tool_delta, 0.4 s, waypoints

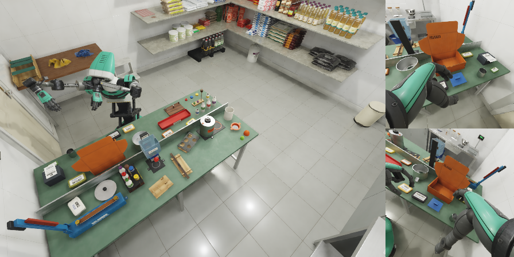R -1086 974 1057, 18 97 16, 68 -1 -73, 96, tips 15 -28 114, 21 121 115, 4 121 116, -13 121 112, -28 117 93. L -883 1085 1145, -50 81 -32, -55 -2 83, 47, tips 15 -16 124, 24 -78 125, 7 -78 125, -10 -40 66, -21 -39 60. Base. Camera 2216, 0 77 64, 100 -1 0

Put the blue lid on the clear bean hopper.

R502500500500500500500t500500499i500500499m500500500r500500500l499502498 L499500499500500500499t500500500i501499500m500500500r500499500l500500500 B540437499
